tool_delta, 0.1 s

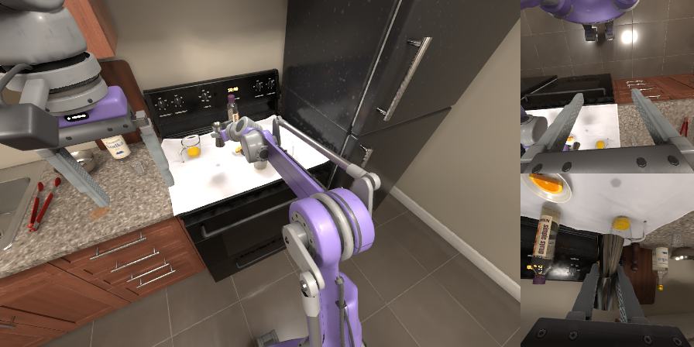R -179 465 685, -59 48 64, -73 0 -68, 26. L -186 225 190, 0 100 0, -90 0 -43, 80. Camera 673, 0 72 70, 100 0 0

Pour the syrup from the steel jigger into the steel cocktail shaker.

R499465472500500500474 L500500500500500500500
